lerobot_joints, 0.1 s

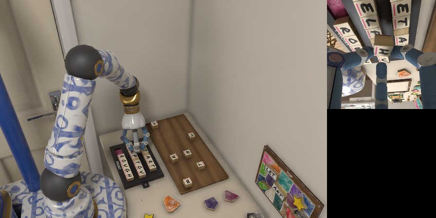R joints -41 23 12 116 -19 60 100, 309 227 78, -1 -35 -94, 82 -53 19, 24, tips 0 -21 146, 20 12 146, -13 8 144. Torso joints 497. Camera 203 -620 934, 19 76 -62, 97 -25 -1
{"j1.pos": -41.5, "j2.pos": 23.3, "j3.pos": 11.6, "j4.pos": 116.0, "j5.pos": -19.0, "j6.pos": 59.9, "j7.pos": 99.8, "grip.pos": 17, "thumb_x.pos": 0.0, "thumb_y.pos": -21.0, "thumb_z.pos": 146.4, "index_x.pos": 20.0, "index_y.pos": 12.2, "index_z.pos": 146.4, "middle_x.pos": -13.3, "middle_y.pos": 7.7, "middle_z.pos": 144.3, "t1.pos": 497.3}

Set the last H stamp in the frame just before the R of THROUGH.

{"j1.pos": -48.7, "j2.pos": 23.8, "j3.pos": 15.5, "j4.pos": 117.9, "j5.pos": -23.1, "j6.pos": 60.4, "j7.pos": 99.8, "grip.pos": 6, "thumb_x.pos": 0.0, "thumb_y.pos": -18.3, "thumb_z.pos": 144.8, "index_x.pos": 16.4, "index_y.pos": 7.7, "index_z.pos": 144.8, "middle_x.pos": -13.2, "middle_y.pos": 7.7, "middle_z.pos": 144.3, "t1.pos": 497.3}
